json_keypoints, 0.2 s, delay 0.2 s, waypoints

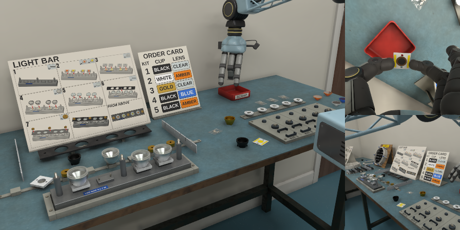R 934 -2 885, -12 10 -99, -80 58 16, 28, tips 0 -28 158, 30 100 173, 0 23 160, -30 100 173. Base. Camera -289 663 1308, 88 -28 -39, -32 -95 -4
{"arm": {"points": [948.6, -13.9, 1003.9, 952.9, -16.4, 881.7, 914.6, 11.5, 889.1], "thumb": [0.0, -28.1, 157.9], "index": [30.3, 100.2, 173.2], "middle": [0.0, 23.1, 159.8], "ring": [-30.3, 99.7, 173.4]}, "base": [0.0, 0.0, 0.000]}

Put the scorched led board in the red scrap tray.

{"arm": {"points": [948.9, -13.0, 998.8, 947.7, -11.1, 877.7, 921.4, 8.3, 882.8], "thumb": [0.0, -25.8, 156.5], "index": [30.3, 99.8, 173.4], "middle": [0.0, 19.8, 158.3], "ring": [-30.3, 99.8, 173.3]}, "base": [0.1, 0.1, -0.001]}
